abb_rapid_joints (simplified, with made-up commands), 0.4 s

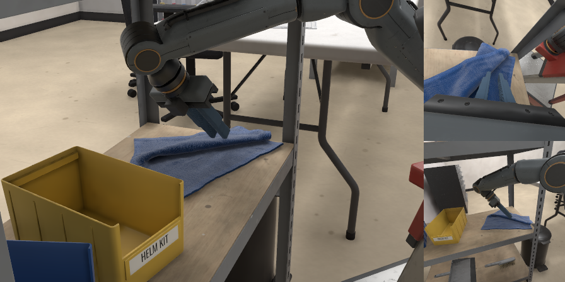R joints -76 39 67 -19 109 -47, 401 522 624, 17 -62 -77, -86 -47 19, 22. Torso joints 128. Camera -504 953 1039, 83 -38 -40, -42 -91 -1
MoveAbsJ [-76.1,39.1,66.7,-19.3,109.3,-47.1], v10, fine, tool0;
g_MoveTo 21.7;
Set_torso [128.2];

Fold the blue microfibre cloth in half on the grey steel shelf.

MoveAbsJ [-77.9,40.3,64.4,-30.1,101.5,-59.4], v200, fine, tool0;
